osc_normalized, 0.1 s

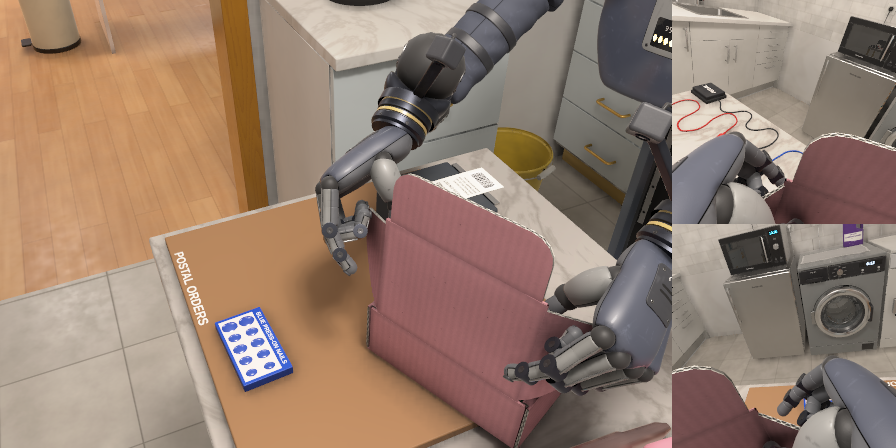R 693 -63 151, 41 62 -67, 84 -55 1, 15, tips 15 26 124, 16 67 125, 6 44 74, -10 41 66, -21 39 59. L 690 106 150, 41 -62 -67, -83 -55 -1, 16, tips 14 -25 125, 15 -68 126, 7 -44 74, -10 -41 66, -21 -39 60. Base. Camera 1041 251 574, -54 -56 -63, -71 71 -2

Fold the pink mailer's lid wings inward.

[-0.004, 0.026, 0.000, 0.002, -0.003, -0.088, 0.73, 0.000, 0.000, 0.000, 0.000, 0.000, 0.000, 0.000, 0.000, 0.000, 0.000, 0.000, 0.000, 0.000, 0.000, 0.000, -0.004, -0.023, 0.000, -0.001, 0.007, 0.099, 0.74, 0.000, 0.000, 0.000, 0.000, 0.000, 0.000, 0.000, 0.000, 0.000, 0.000, 0.000, 0.000, 0.000, 0.000, 0.000, 0.000, 0.000, 0.000]
